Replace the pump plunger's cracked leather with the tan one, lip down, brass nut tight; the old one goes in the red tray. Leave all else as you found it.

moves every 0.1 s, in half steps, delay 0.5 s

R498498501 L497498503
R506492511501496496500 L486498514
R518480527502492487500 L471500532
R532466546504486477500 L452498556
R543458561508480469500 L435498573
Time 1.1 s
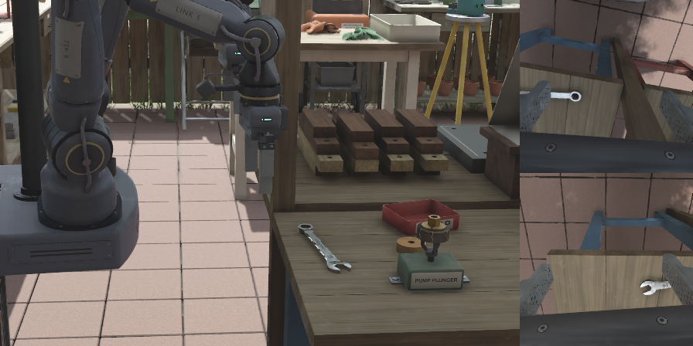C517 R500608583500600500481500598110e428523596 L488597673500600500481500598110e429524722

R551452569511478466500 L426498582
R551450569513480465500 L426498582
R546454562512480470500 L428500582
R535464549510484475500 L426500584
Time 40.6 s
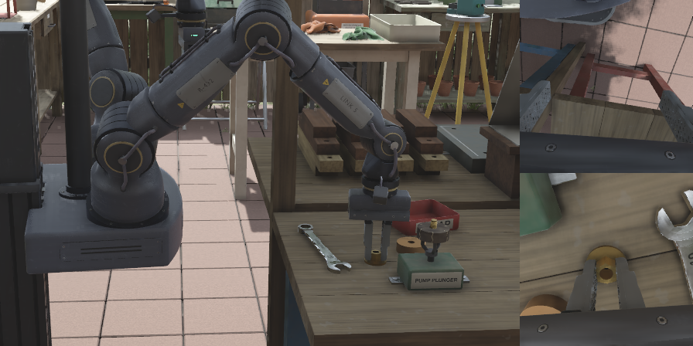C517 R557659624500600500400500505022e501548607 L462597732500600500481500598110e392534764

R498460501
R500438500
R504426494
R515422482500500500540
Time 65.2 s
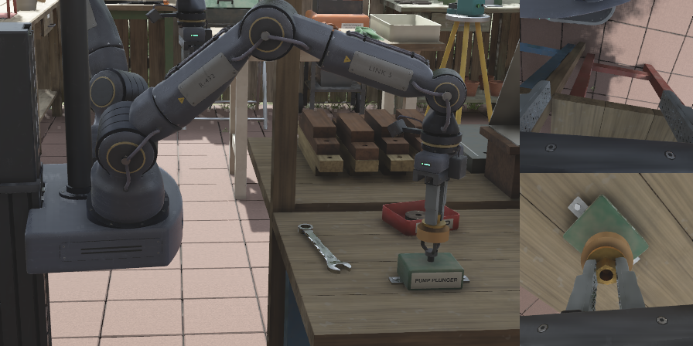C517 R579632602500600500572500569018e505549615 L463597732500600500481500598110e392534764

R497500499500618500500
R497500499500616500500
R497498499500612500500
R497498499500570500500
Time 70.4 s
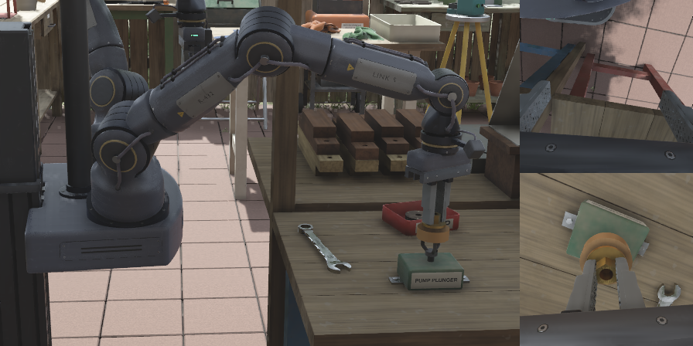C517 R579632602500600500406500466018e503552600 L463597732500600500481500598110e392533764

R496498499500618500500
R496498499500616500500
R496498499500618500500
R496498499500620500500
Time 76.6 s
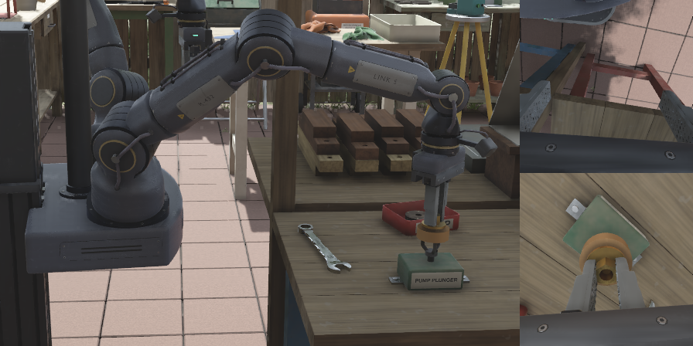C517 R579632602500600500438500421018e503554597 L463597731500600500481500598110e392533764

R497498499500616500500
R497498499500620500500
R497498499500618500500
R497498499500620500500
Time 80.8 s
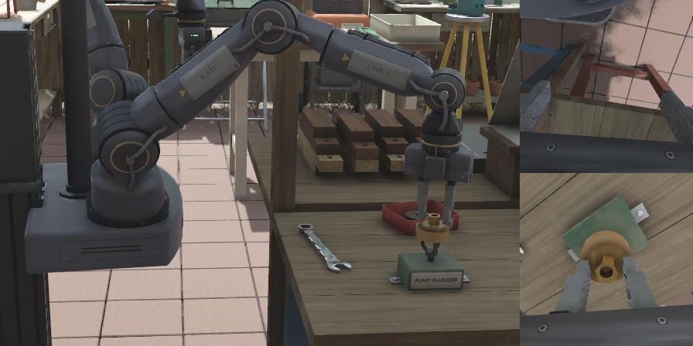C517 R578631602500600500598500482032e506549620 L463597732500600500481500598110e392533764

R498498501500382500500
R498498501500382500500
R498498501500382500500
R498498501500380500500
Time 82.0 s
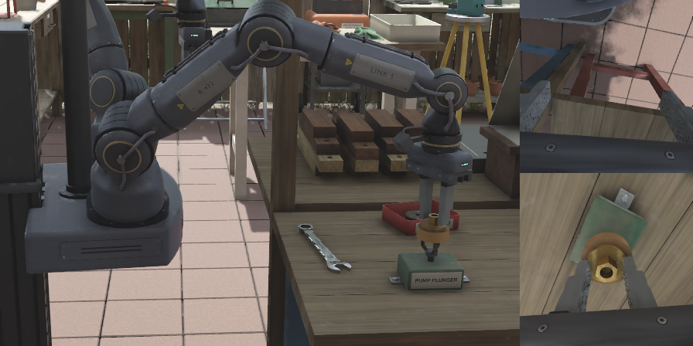C517 R579631602500600500425500566032e503551605 L463597732500600500481500598110e392533764

R498502501499380498500
R498502501499390498500
R498500501500432500500
R498498501500474500468
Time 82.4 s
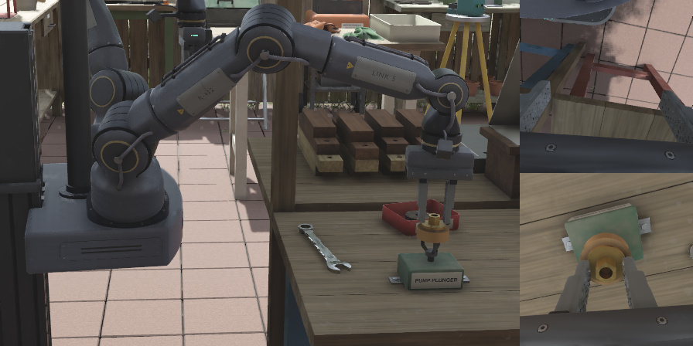C517 R578631602500600500401500485032e503552600 L463597732500600500481500598110e392533764

R498498501
hold
hold
hold
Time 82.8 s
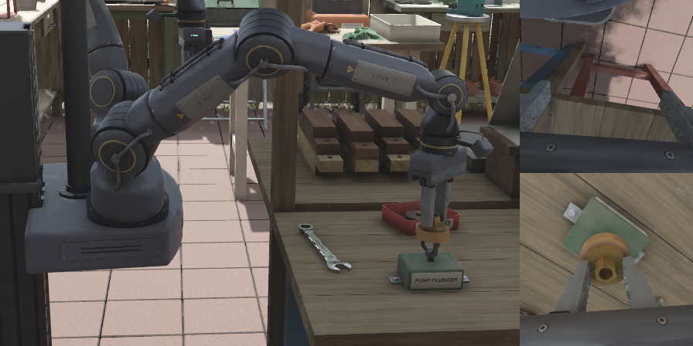C517 R578632602500600500437500422032e503554597 L462597731500600500481500598110e392533764

hold
R497498499500508500500
R497498499500550500500
R497498499500592500500
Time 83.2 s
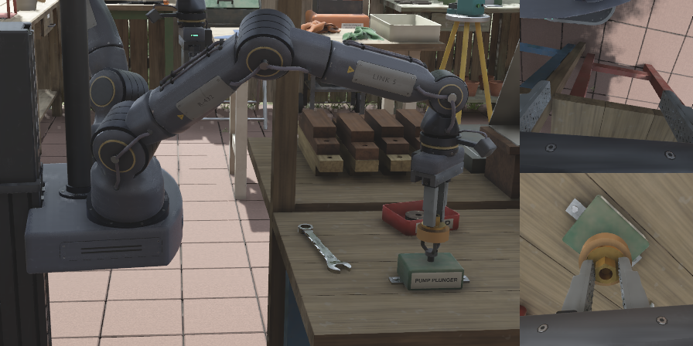C517 R578632602500600500439500421018e502554597 L463597732500600500481500598110e392533764

R497498499500612500500
R497498499500620500500
R497498499502622499500
R497498499502618499500
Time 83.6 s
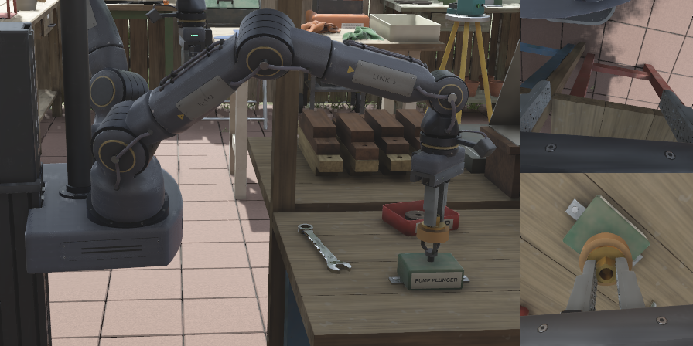C517 R578632602500600500427500431018e503553598 L463597732500600500481500598110e392533764

R497498499502616499500
R497498499500618500500
R496498499500618500500
R496498499502616499500
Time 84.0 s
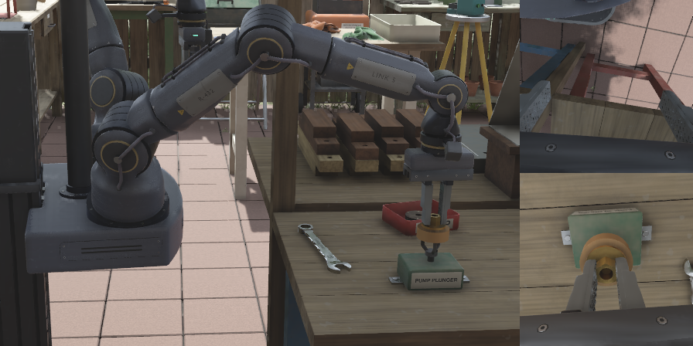C517 R579632602500600500400500510018e503552602 L463597732500600500481500598110e392533764

R496498499502620499500
R496498499500620500500e505496530
R496498499500618500500
R496498499500618500500
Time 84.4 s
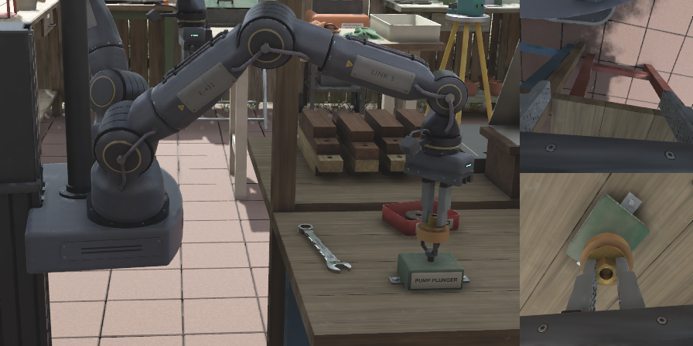C517 R579632602500600500442500582018e504551606 L463597732500600500481500598110e392533764

R496498499500616500500
R496498499500620500500
R496498499502618499500
R496498499502616499500
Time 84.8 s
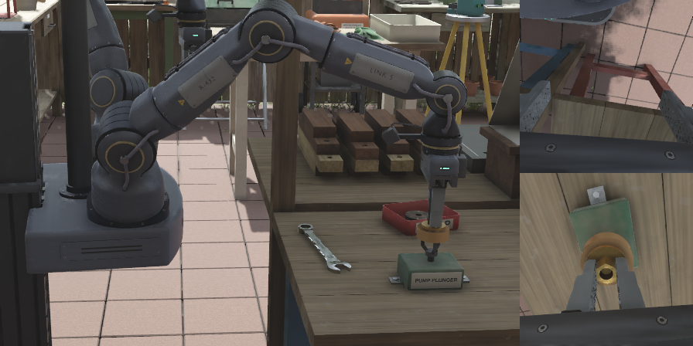C517 R579632602500600500527500596018e504550612 L463597732500600500481500598110e391534764

R496498501500618500500
R496498501500618500500
R496498501500618500500
R498498501500618500500
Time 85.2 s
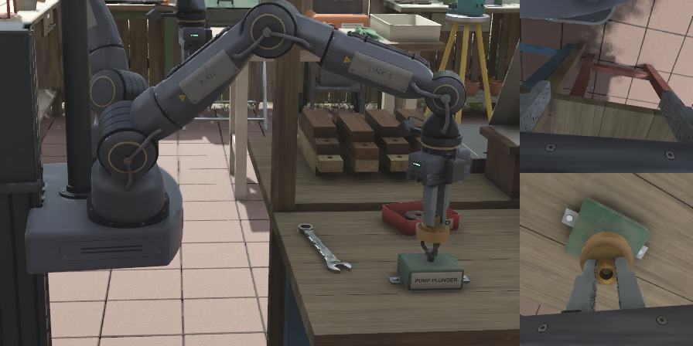C517 R579632602500600500591500542018e505549617 L463597732500600500481500598110e391534764

R498498501500620500500
R498498501500610500500
R498496501500572500500
hold
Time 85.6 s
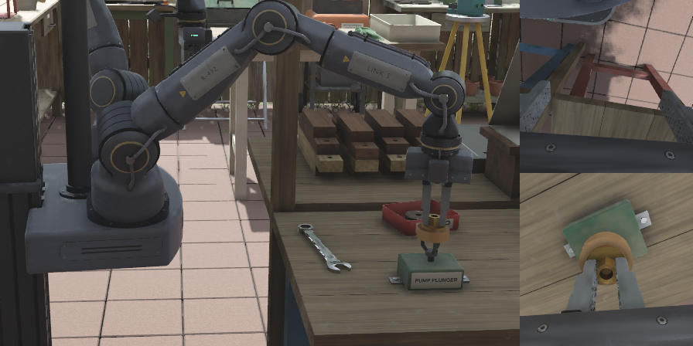C517 R578633602500600500591500458018e506550622 L463597731500600500481500598110e391534764

R497496499500504500500
hold
R497496499500500500514
hold
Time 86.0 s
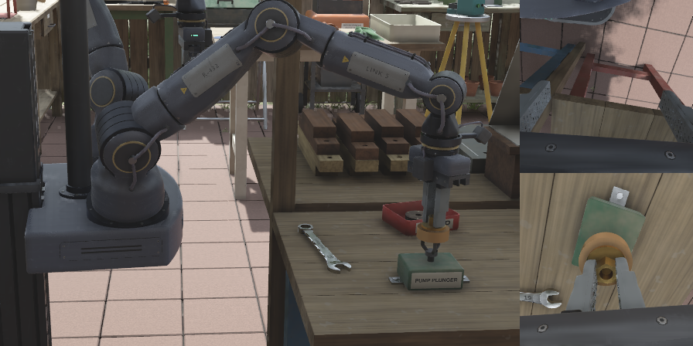C517 R578633602500600500539500408018e507551626 L463597732500600500481500598110e392533764

hold
hold
R498500501500492500500
R498498501500452500500
R498494501500408500500
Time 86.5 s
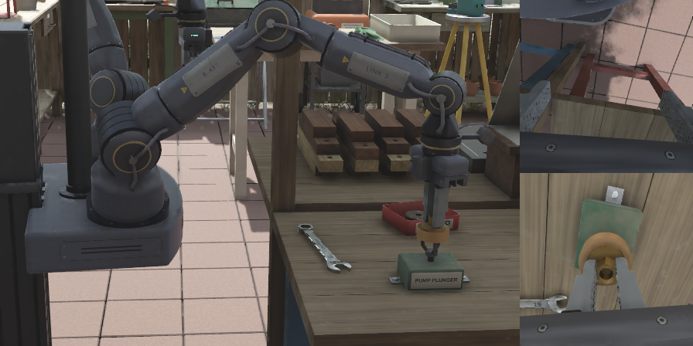C517 R578632602500600500537500407024e507551626 L463597732500600500481500598110e392533764

R498494501500386500500
R498496501500384500500
R497498499500382500500
R497498499502380499500
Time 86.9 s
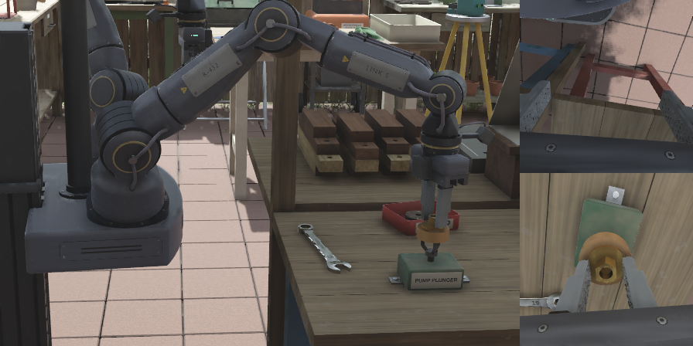C517 R578632602499600500550500414032e507551625 L463597732500600500481500598110e392533764

R498500501500384500500
R498498501500384500500
R498498501500380500500
R497498499500384500500
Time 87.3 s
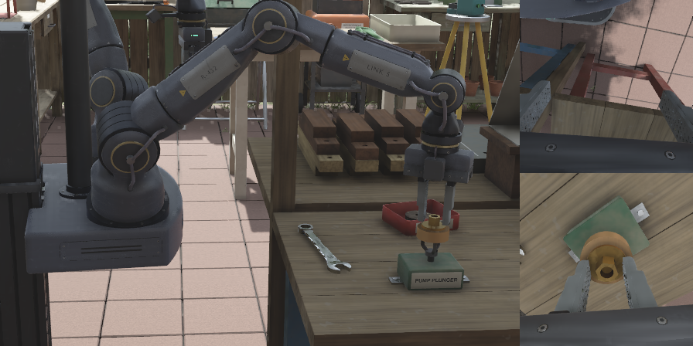C517 R578632602500600500598500482032e506549620 L463597732500600500481500598110e392533764

R498498501500384500500
R498498501500382500500
R497498499500384500500
R498498501500384500500
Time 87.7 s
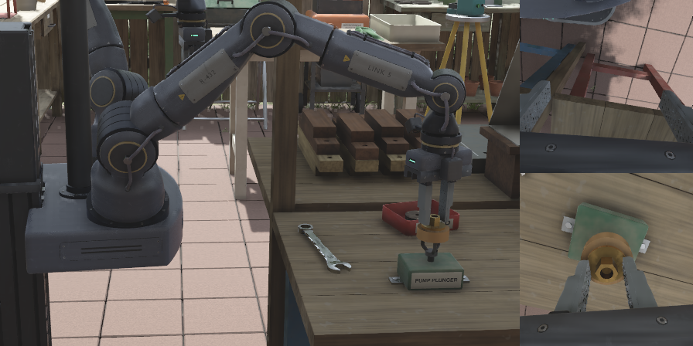C517 R578632602500600500577500564032e505549615 L463597732500600500481500598110e392533764

R498498501500380500500
R497498499500382500500
R497498499500382500500
R498500501500384500500
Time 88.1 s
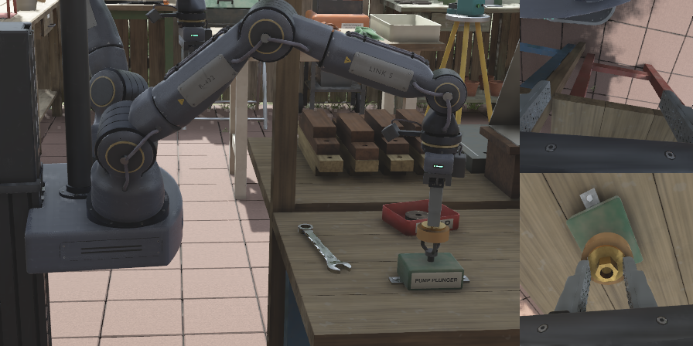C517 R578632602500600500502500600032e504550610 L463597732500600500481500598110e392533764

R498500501500384500500
R498500501500384500500
R498500501499382498500
R498500501501384497500
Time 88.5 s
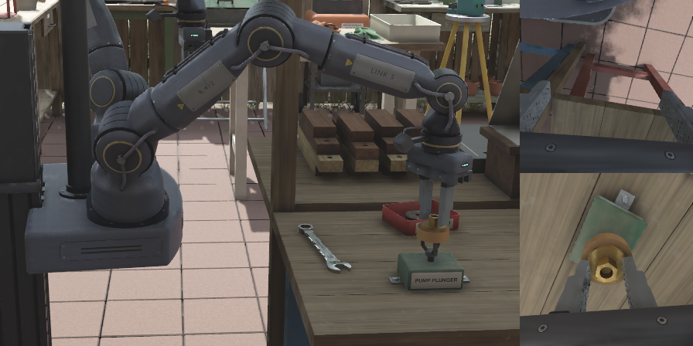C517 R578631602500600500424500565032e503551605 L463597731500600500481500598110e392533764

R498500501500382500500
R497502499500388500500
R498502501500428500500
R497500499500474500468
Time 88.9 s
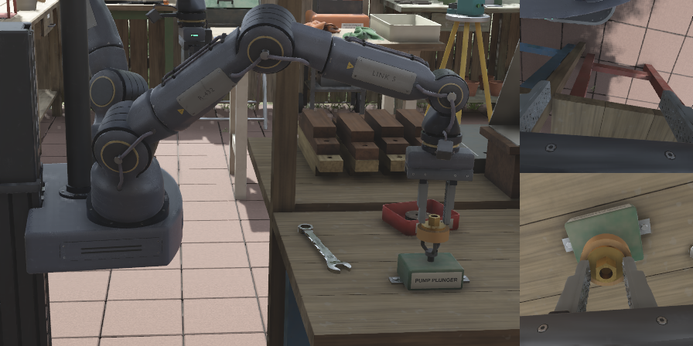C517 R579632602500600500401500484032e503552601 L463597731500600500481500598110e392533764

hold
hold
hold
hold
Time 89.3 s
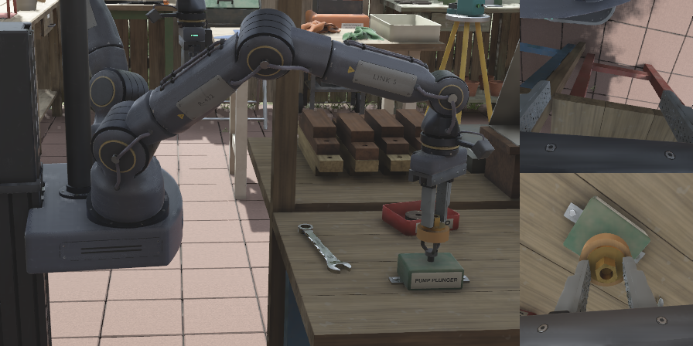C517 R578633602500600500437500422032e503554597 L463597731500600500481500598110e392533764

hold
R496498501500508500500
R496498501500548500500
R496498501500590500500
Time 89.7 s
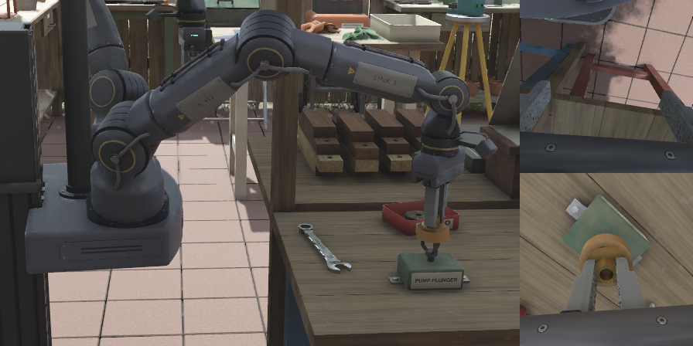C517 R579633602500600500439500421018e503554597 L463597732500600500481500598110e392533764

R496498499500610500500
R497498499500614500500
R497498499500614500500
R497498499500614500500
R497498499500616500500
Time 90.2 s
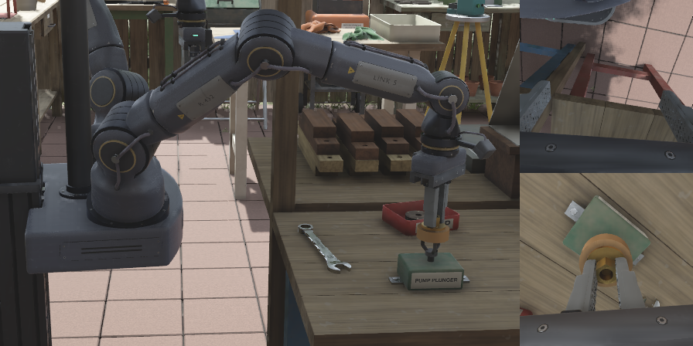C517 R579633602500600500422500437018e503553599 L463597731500600500481500598110e392533764

R497498499500616500500
R497498499500614500500
R497498499500614500500
R497496499500612500500
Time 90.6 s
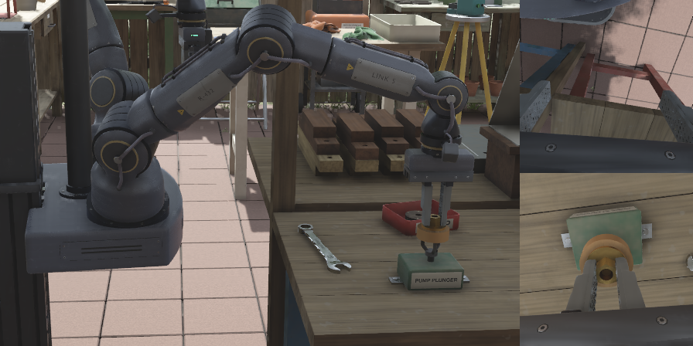C517 R579633602500600500401500515018e503552603 L462597732500600500481500598110e392534764

R497496499500612500500
R497496499502612499500
R497496499502612499500
R497496499500614500500
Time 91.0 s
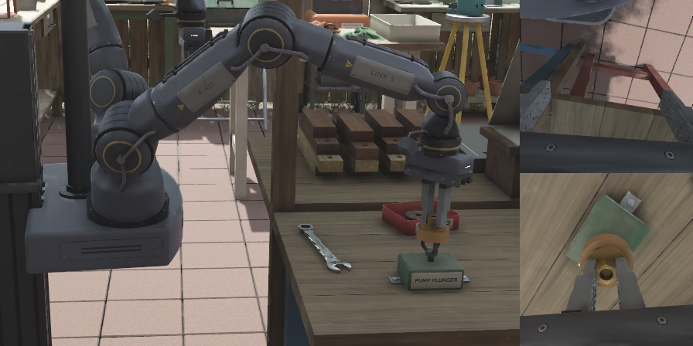C517 R579633602500600500446500584018e504550607 L463597732500600500481500598110e392533764

R497496499500614500500
R497496499500614500500
R497496499500610500500
R497496499502590499500
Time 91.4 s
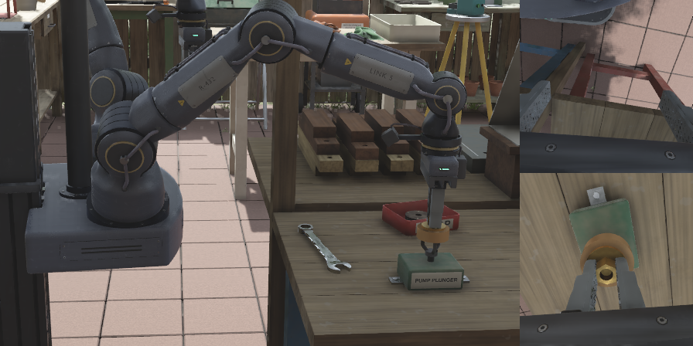C517 R579633602500600500525500597018e504550612 L463597732500600500481500598110e392534764

R497496499502570499500
R497496499500560500500
R497496499500554500500e504502518
R497496499500534500500
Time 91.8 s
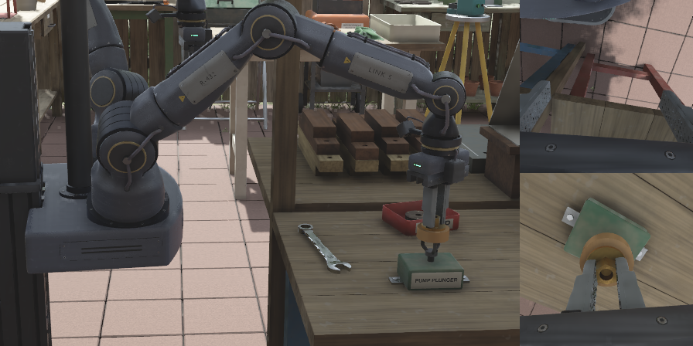C517 R579633602500600500589500546018e505550616 L463597732500600500481500598110e391534764

hold
hold
R497496499500506500518
hold
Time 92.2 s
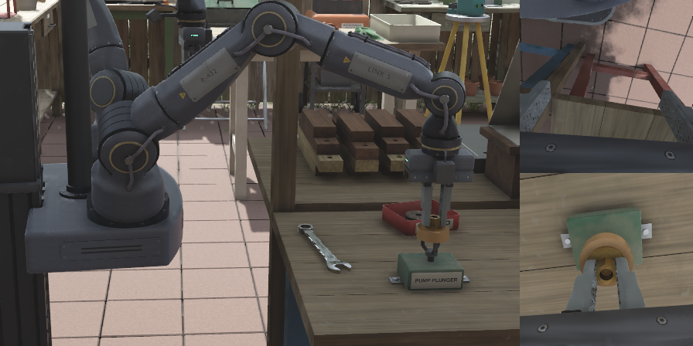C517 R579633602500600500600500496018e506550620 L463597732500600500481500598110e391533764

hold
hold
hold
hold
R499496503
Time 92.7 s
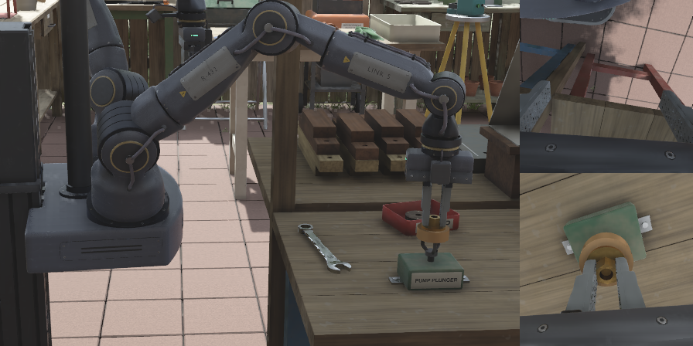C517 R579633602500600500599500488018e506550620 L463597732500600500481500598110e392533764

R498476501
R494454502500498500520
R478450515500496500500
R460464530500490500500
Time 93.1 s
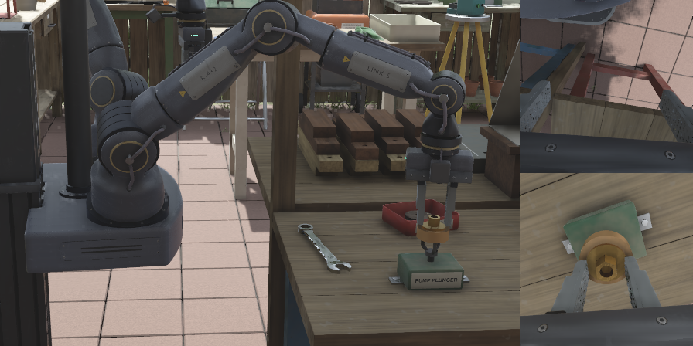C517 R578632602500600500599500486036e506550620 L463597731500600500481500598110e392533764

R437492544500484500500
R422518554500480500500
R417534558500480500500
R414538561500480500500
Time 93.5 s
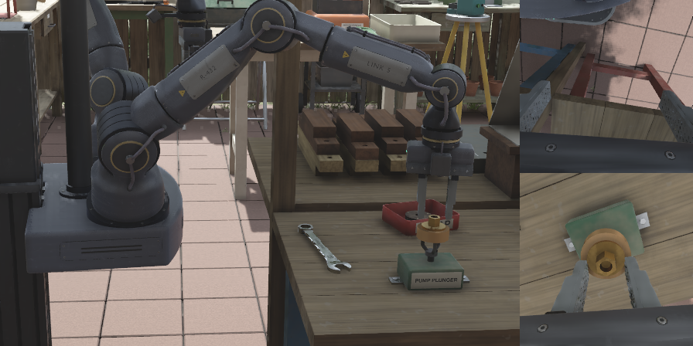C517 R578626602500600500599500487036e503546620 L463597731500600500481500598110e392533764

R414538561500478500500
R414538561500478500500
R416538561500480500500
R419536559501480502500
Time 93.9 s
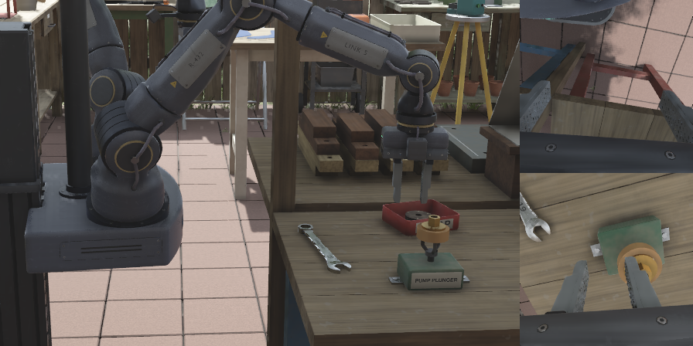C517 R564627612500600500600500499036e492535623 L462597732500600500481500598110e392533764

R432530548501482502500
R451522535500488500500
R471512519
R489502506500498500500
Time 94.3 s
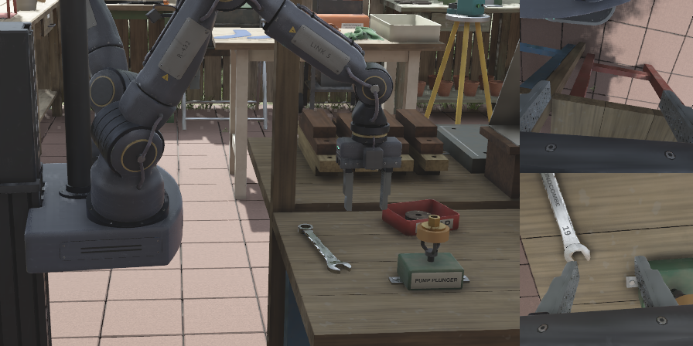C517 R546635625501600500599500514056e482529625 L462597732500600500481500598110e392533764

hold
hold
hold
R496522501502500499484
